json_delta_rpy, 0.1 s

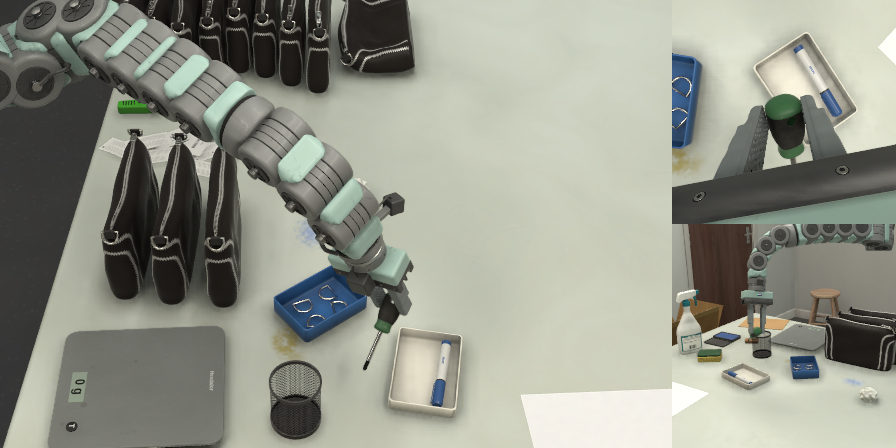R 767 -165 176, 33 21 -92, 84 -50 18, 33. Base. Camera 663 -1163 1270, 1 73 -68, 100 1 2

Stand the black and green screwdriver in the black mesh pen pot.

{"arm": {"position": {"x": -10.6, "y": -7.9, "z": 8.6}, "rotation": {"roll": 4.3, "pitch": -0.5, "yaw": -0.9}, "grip": 0.24}}
